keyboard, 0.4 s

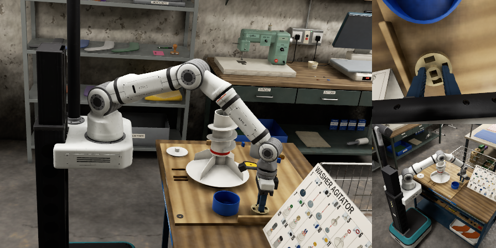R 345 872 1444, 0 100 1, 1 -1 100, 27. Base. Camera 917, 3 37 93, 100 -9 0

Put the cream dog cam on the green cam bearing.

> a1 r2 s1 x10
